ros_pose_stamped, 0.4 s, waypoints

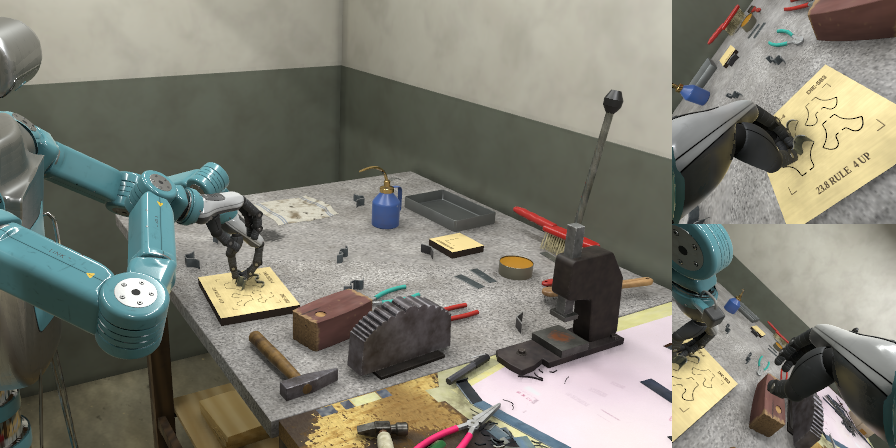R 504 -33 202, 42 20 -88, 82 34 47, 24, tips 15 27 125, 24 67 125, 7 66 125. L 517 156 43, -21 -2 -98, -97 -15 21, 5, tips 15 -37 124, 23 -56 125, 6 -57 125. Base. Camera 366 -1319 717, 23 91 -35, 97 -23 2
right_pose: {position: {x: 0.5043, y: -0.0334, z: 0.2021}, orientation: {x: 0.537, y: 0.808, z: 0.208, w: 0.124}}
right_gripper: {position: 0.0239}
right_thumb: {thumb_x: 0.0151, thumb_y: 0.0275, thumb_z: 0.1245}
right_index: {index_x: 0.0237, index_y: 0.0667, index_z: 0.1255}
right_middle: {middle_x: 0.0066, middle_y: 0.0661, middle_z: 0.1254}
left_pose: {position: {x: 0.5167, y: 0.1559, z: 0.0434}, orientation: {x: 0.754, y: -0.648, z: -0.076, w: 0.076}}
left_gripper: {position: 0.0047}
left_thumb: {thumb_x: 0.0154, thumb_y: -0.0366, thumb_z: 0.1239}
left_index: {index_x: 0.0231, index_y: -0.0561, index_z: 0.1247}
left_middle: {middle_x: 0.0061, middle_y: -0.0565, middle_z: 0.1248}
base: {forward: 0.0000, left: 0.0000, turn_left: 0.000}

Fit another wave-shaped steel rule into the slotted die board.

right_pose: {position: {x: 0.5044, y: -0.0334, z: 0.2021}, orientation: {x: 0.537, y: 0.808, z: 0.208, w: 0.125}}
right_gripper: {position: 0.0234}
right_thumb: {thumb_x: 0.0152, thumb_y: 0.0275, thumb_z: 0.1246}
right_index: {index_x: 0.0237, index_y: 0.0665, index_z: 0.1251}
right_middle: {middle_x: 0.0066, middle_y: 0.0653, middle_z: 0.1250}
left_pose: {position: {x: 0.5145, y: 0.1544, z: 0.0410}, orientation: {x: 0.758, y: -0.651, z: -0.030, w: 0.021}}
left_gripper: {position: 0.0000}
left_thumb: {thumb_x: 0.0154, thumb_y: -0.0426, thumb_z: 0.1219}
left_index: {index_x: 0.0234, index_y: -0.0529, index_z: 0.1239}
left_middle: {middle_x: 0.0065, middle_y: -0.0534, middle_z: 0.1240}
